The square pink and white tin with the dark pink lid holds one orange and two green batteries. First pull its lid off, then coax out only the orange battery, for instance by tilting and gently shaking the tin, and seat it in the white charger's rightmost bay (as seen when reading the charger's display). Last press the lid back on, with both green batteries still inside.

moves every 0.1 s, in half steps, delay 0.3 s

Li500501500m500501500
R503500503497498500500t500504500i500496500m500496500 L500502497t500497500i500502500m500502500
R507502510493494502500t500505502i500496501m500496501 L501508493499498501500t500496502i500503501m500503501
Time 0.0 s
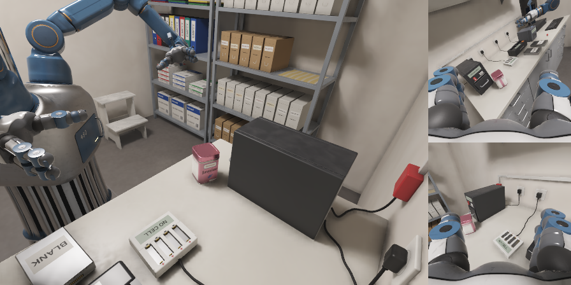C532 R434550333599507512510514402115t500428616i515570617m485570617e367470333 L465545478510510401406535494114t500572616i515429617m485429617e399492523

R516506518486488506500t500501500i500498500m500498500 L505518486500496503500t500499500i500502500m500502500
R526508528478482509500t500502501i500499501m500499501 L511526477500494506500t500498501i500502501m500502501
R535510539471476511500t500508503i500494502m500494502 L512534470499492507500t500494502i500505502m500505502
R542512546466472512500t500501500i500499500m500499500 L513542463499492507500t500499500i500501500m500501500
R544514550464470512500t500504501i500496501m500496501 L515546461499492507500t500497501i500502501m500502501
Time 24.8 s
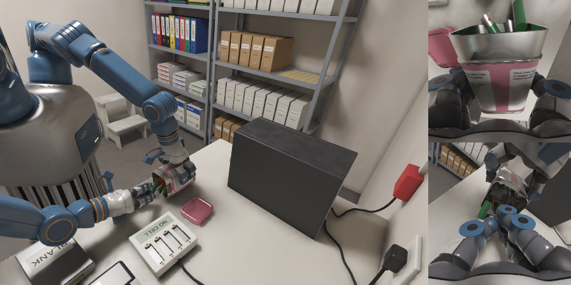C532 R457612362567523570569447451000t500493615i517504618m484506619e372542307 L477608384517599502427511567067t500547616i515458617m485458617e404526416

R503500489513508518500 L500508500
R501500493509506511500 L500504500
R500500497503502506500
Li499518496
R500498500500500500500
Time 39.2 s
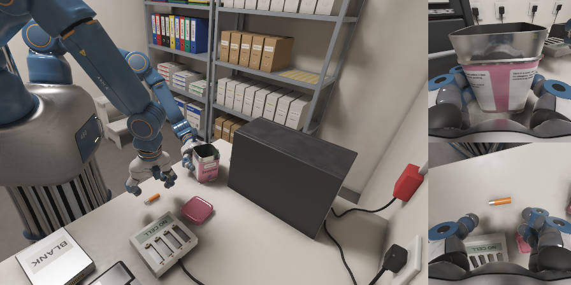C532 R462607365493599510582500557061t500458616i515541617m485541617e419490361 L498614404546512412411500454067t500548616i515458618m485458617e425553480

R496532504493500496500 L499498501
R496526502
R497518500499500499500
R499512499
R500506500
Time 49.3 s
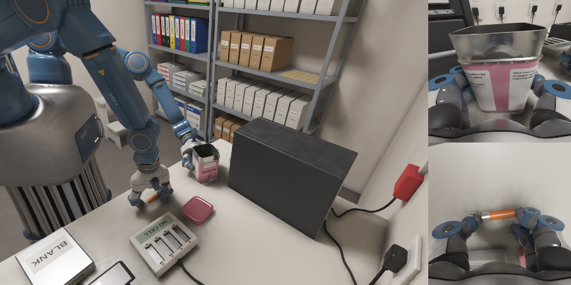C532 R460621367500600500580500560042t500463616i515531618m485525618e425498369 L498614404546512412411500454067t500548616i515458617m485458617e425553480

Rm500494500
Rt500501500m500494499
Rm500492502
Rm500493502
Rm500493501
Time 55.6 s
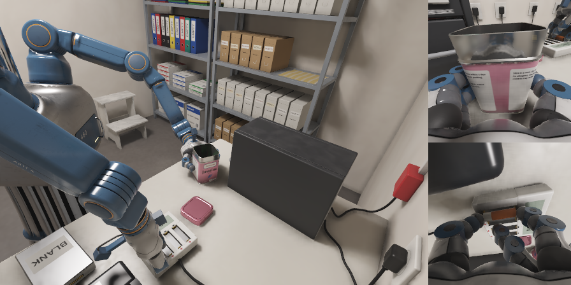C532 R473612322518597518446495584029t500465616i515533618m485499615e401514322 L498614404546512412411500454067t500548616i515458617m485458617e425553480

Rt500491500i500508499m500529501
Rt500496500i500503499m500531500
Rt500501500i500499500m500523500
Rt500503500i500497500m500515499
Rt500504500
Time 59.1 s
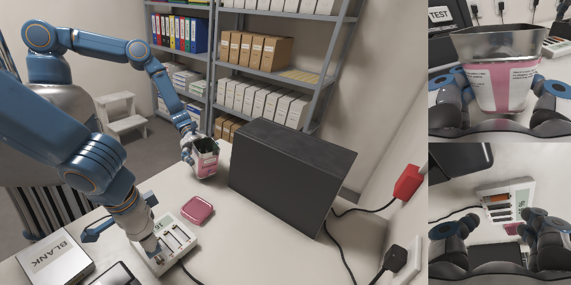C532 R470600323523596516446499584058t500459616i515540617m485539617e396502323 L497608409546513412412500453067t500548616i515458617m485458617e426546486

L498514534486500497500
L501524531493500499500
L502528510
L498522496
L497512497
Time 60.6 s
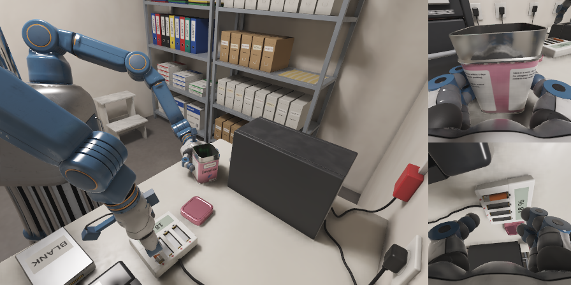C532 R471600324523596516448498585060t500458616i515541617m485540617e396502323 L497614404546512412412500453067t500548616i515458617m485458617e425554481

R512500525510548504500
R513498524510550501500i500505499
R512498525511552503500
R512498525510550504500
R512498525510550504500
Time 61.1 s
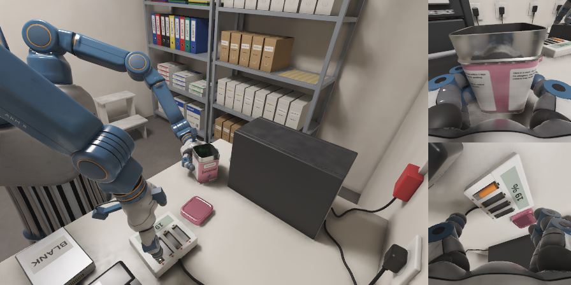C532 R473600329526596514483491598101t500437616i515561618m485561618e400499328 L497614404546512412412500453067t500548616i515458617m485458617e425554481

R510498524511550503500
R510498524509550503500
R513498524509550503500
R512498525511550503500
R510500524511550503500
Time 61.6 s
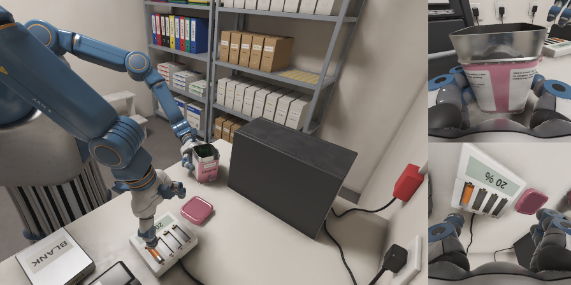C532 R477600336529595510531481593105t500435616i515563617m485562618e405494336 L497614404546512412412500453067t500548616i515458617m485458617e425554481

R510498524510550504500
R512498525510550504500
R515498525510550504500
R513498524510550504500
R510498524509550503500
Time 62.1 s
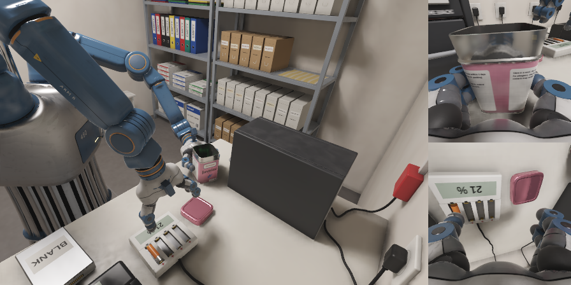C532 R481599343529595504574474562105t500435616i515563617m485562618e413491349 L497614404546512412412500453067t500548616i515458617m485458617e425554481

R510498524509552503500
R512500525510550504500
R512500525511550503500
R512498525510550501500
R512498525509550503500
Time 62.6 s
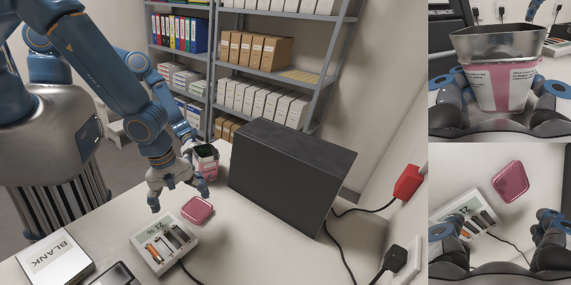C532 R484599349528596500594473522105t500435616i515563617m485562618e417490358 L497614404546512412412500453067t500548616i515458617m485458617e425554481

R513498524510550504500
R513500524510550504500
R512502522509548503500
R512514520509540503500
R513526512507530501500
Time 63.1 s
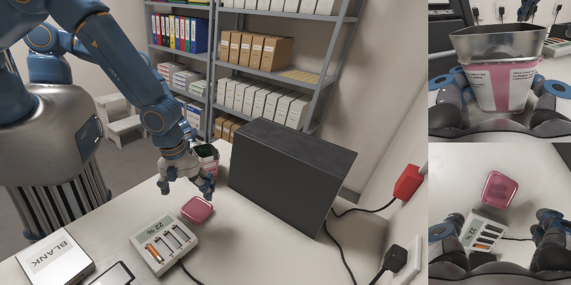C532 R488599356524597497593476473105t500435616i515563617m485562618e422491370 L497614404546512412412500453067t500548616i515458617m485458617e425554481

R509532505503518500500
R506528500
R503516500
R500504500500500500500
hold
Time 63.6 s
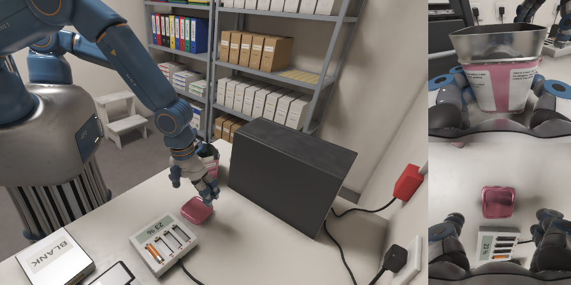C532 R491604360520598496580481443105t500435616i515563617m485562618e426497377 L497614404546512412412500453067t500548616i515458617m485458617e425554481

hold
R500506500502500504500t500502500i500497500m500498500
R503512500502500510500t500504500i500495500m500496500
R507522498503500517500i500495500m500496500
R510530498506502522500t500504500i500496500m500496500
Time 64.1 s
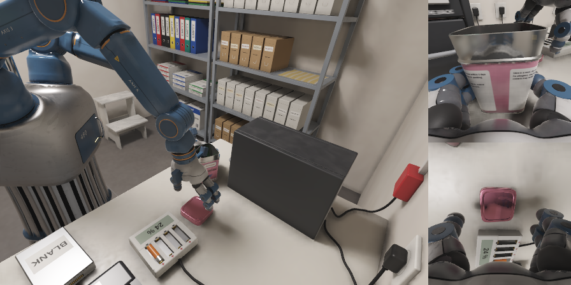C532 R492607360520598496579481442105t500435616i515563617m485562618e427499377 L497614404546512412412500453067t500548616i515458617m485458617e425554481

R508536497505502521500t500501500i500499500m500501500
R506534497503500517500t500502500i500497500m500498500
R501530499502500510500i500499500
R499526501t500501500i500498500m500499500
R499518501t500504501i500496501m500497501
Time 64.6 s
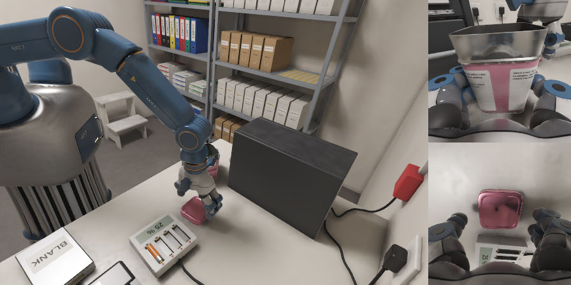C532 R494614360503600499581497441096t500440616i515558617m485559618e432512376 L497614404546512412412500453067t500548616i515458617m485458617e425554481

R500510500t500499500i500499500m500499500
Rt500502500i500498500m500498500
Rt500504500i500497500m500496500 Li501517496m500517497
Rt500506500i500496500m500496500
R500500500t500499499i500503500m500501499
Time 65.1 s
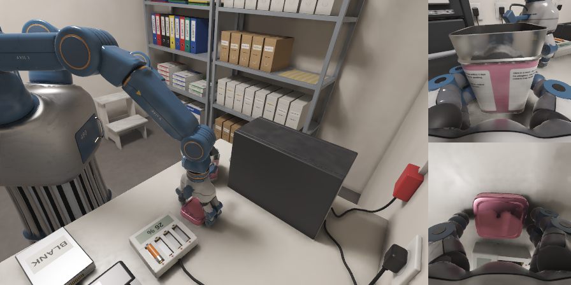C532 R494620360500600500581500441091t500442617i515555617m485556618e433521376 L497614404546512412412500453067t500548616i515458617m485458617e425554481

Ri500504500
Rm500503500
Rt500502500i500497500m500497500
Rt500505500m500495500
Ri500495500
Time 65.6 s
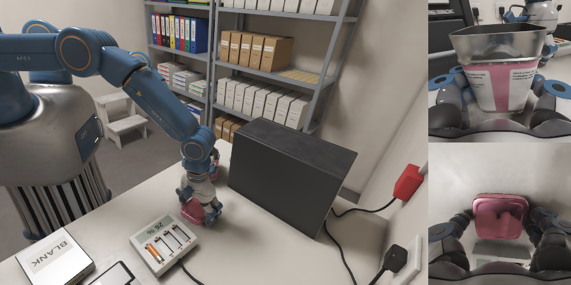C532 R495620360500600500581500441089t500443616i515555618m485555617e433521376 L497614404546512412412500453067t500548616i515458617m485458617e425554481

Rt500505500i500495500m500495500
Rt500505500i500495500m500495500
Rt500505500i500495500m500495500
Rt500501500i500499500m500499500
Rt500509500i500494500m500493500
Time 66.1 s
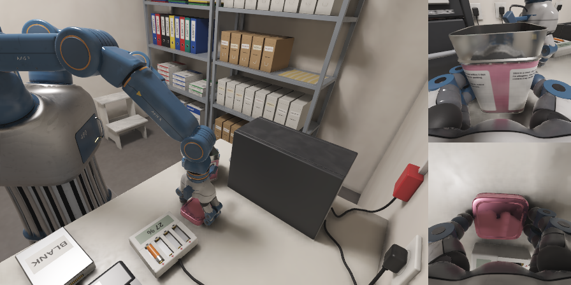C532 R494620360500600500581500441080t500448616i515551617m485550617e433521376 L497614404546512412412500453067t500548616i515458617m485458617e425554481

Rt500517498i500487499m500487499
Rt500523496i500482498m500482498
Rm500482498
Rt500522496i500481498m500480498
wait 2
R499484501
R499466501
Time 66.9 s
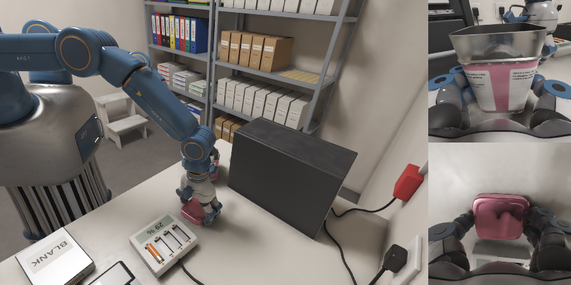C532 R494620360500600500581500441075t500451615i515549617m485549617e433521376 L497614404546512412412500453067t500548616i515458617m485458617e425554481

R499444504500496500500
R496428510500490497500
R493424521498478493500
R492426531496468490500e477420525
R491430538494460489500
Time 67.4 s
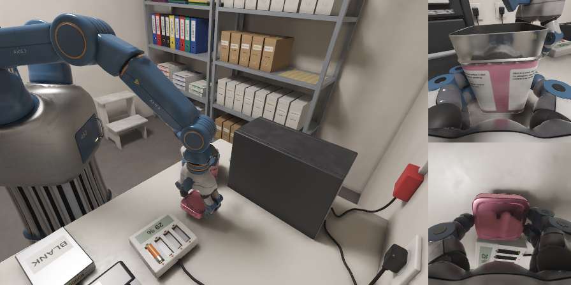C532 R494609361501600500583499444075t500451615i515549617m485549617e431511377 L498614404546512412412500453067t500548616i515458617m485458618e425554481

R491436541495458487500
R493442545496458490500
R497450547497456494500
R506464555497456500500
R513478562497456506500
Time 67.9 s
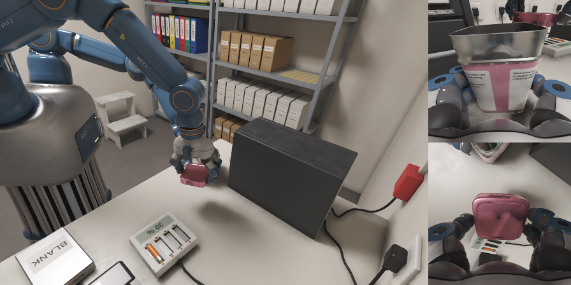C532 R492592370511599498596489473075t500451615i515549617m485549617e425494381 L497614404546512412411500453067t500548616i515458617m485458618e425554481

R517488566497456509500
R517492566497456511500
R517492566497456511500
R517496563499460510500
R514502552500468508500
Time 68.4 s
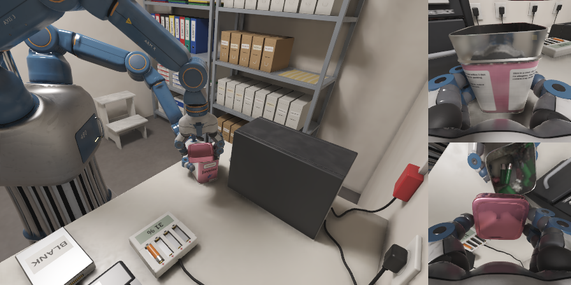C532 R495585386509600500598491516075t500451615i515549617m485549617e423490385 L497614404546512412412500453067t500548616i515458617m485458618e425554481

R511510538499476507500
R505518521499486504500
R500524508
R500520500
R499512499501500499500
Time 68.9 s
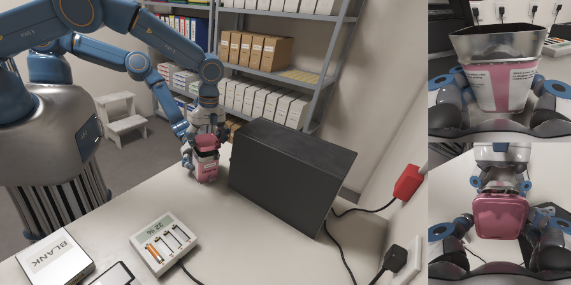C532 R499586400500600500589500545075t500451615i515549617m485549617e428500391 L497614404546512412412500453067t500548616i515458617m485458618e425554481

R499504499
hold
hold
R497500500
R494502500
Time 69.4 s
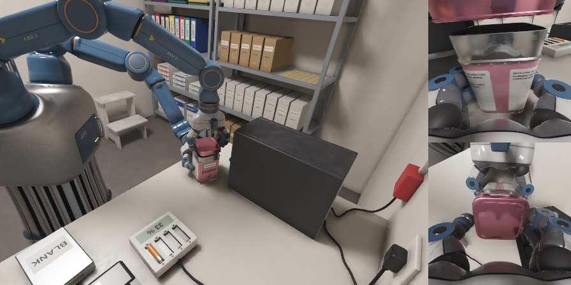C532 R499590400500600500589500546075t500451615i515549617m485549617e429503392 L497614404546512412412500453067t500548616i515458617m485458618e425554481

R494506500
R496508499
R497512500
R497514500
R500514500
R500510500
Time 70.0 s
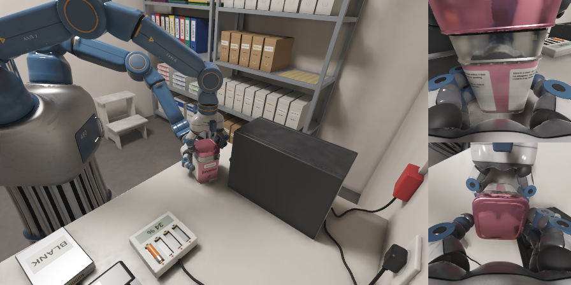C532 R499592400500600500589500546075t500451615i515549617m485549617e429503392 L497614404546512412412500453067t500548616i515458617m485458618e425554481

hold
hold
R497498500
hold
hold
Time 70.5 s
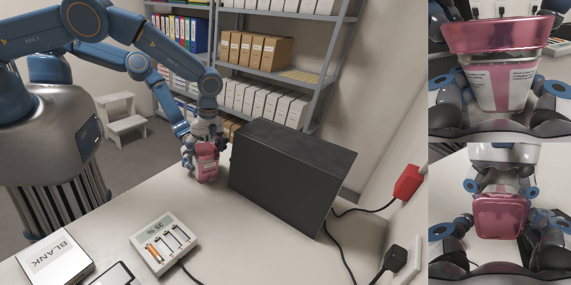C532 R499595400500600500589500546075t500451615i515549617m485549617e430505392 L497614404546512412412500453067t500548616i515458617m485458618e425554481

R499504499
R499508499
R499508501
R499510501 Lm501517496
R497514500
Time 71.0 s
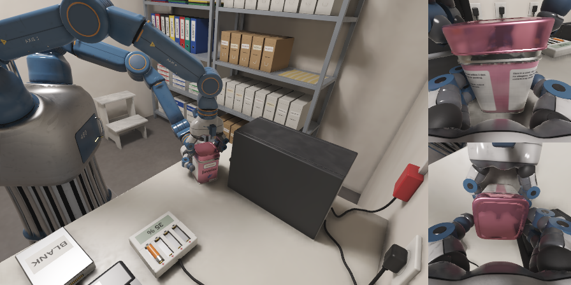C532 R498595400500600500589500546075t500451615i515549617m485549617e430505392 L497614404546512412412500453067t500548616i515458617m485458618e425554481

R499516499
R499520499
R497524500
R497528500
R497530500
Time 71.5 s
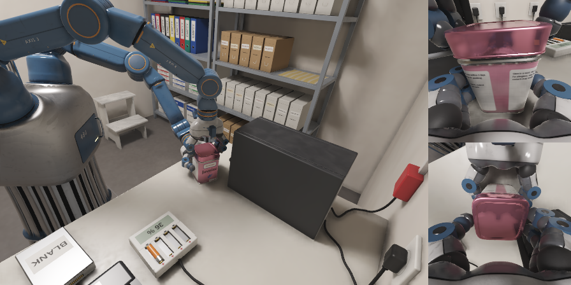C532 R499596400501600500589499546075t500451615i515549617m485549617e430506392 L497614405546512412412501453067t500547616i515458617m484458618e425554481

R500500500 L501500499
hold
L501500501
hold
hold
hold
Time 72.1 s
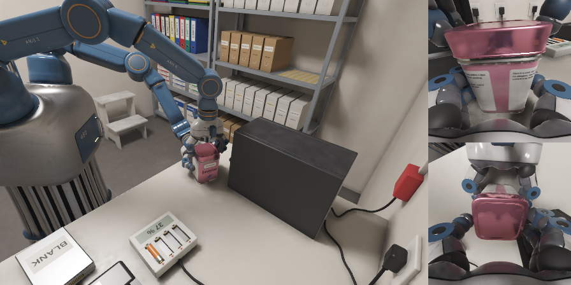C532 R499596400500600500589499546075t500451615i515548617m485548617e430506392 L498614404546512412411500453067t500547616i515458617m485458617e425554480

R497500500499502501500t500512500i500491500m500490500 Lt500490499i500509499m501509499
R497498500497502503500t500501500i500499500m500499500 Lt500499500i500501500m500501500
Rt500499500i500501500m500501500 Lt500501500i500499500m500499500
Rt500499500i500501500m500501500 Lt500501500i500498500m500498500
Rt500498500i500502500m500502500 Lt500501500i500498500m500498500
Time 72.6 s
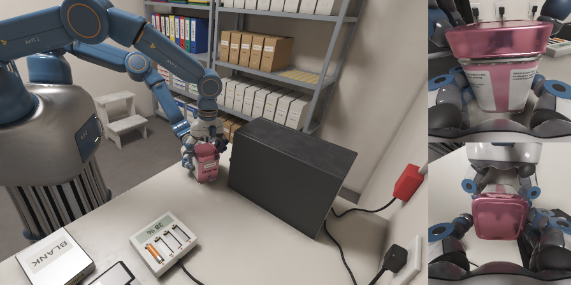C532 R499596400500600500589500545077t500450615i515549617m485549617e430506392 L498614404546512412411500454069t500549615i515457618m485457618e425554480

Rt500498500i500502500m500502500 Lt500502500i500497500m500497500
Rt500498500i500502500m500502500 Li500496500m500496500
R497488500t500493500i500507500m500507500 L495498509t500507500i500491500m500491500
R497474500t500489500i500512500m500511500 L488498519t500511500i500487500m500487500
R494452500501500496500t500488500m500511500 L478496537t500515501i500484500m500483500
R487434499501500490500t500491500i500509500m500509500 L469494556t500509501
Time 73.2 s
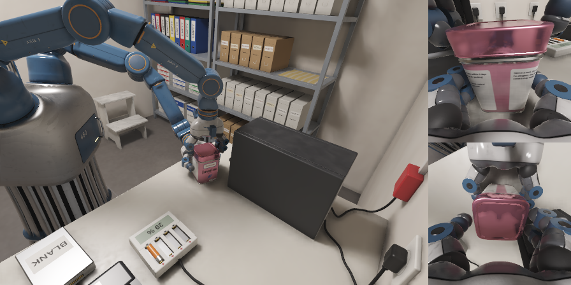C532 R498596400499600499589501545083t500446615i515552617m485552617e430505392 L498614405546512412411500453076t500552615i515453618m485453618e425554481

R476428499502500483500i500505500 L465488566t500506500i500491499
R463430498501500476500 L462482569m500496499
R456434497502500472500 L465476566
R456440497502500472500 L467472560i500499500
R466456498502500477500 L476476546
